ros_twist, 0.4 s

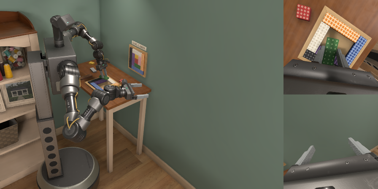R 468 -483 423, 100 -5 -7, -5 -100 -3, 110. L 440 341 89, 19 -23 -96, -79 -62 -1, 38. Base. Camera -68 -1647 1224, 35 76 -54, 93 -37 7

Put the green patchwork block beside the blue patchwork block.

right_twist: {linear: {x: 0.000, y: 0.000, z: 0.000}, angular: {x: 0.00, y: 0.00, z: 0.00}}
right_gripper: {position: 0.110}
left_twist: {linear: {x: -0.096, y: -0.101, z: -0.052}, angular: {x: 0.01, y: 0.01, z: -0.62}}
left_gripper: {position: 0.025}
cmd_vel: {linear: {x: 0.000, y: 0.000}, angular: {z: 0.000}}
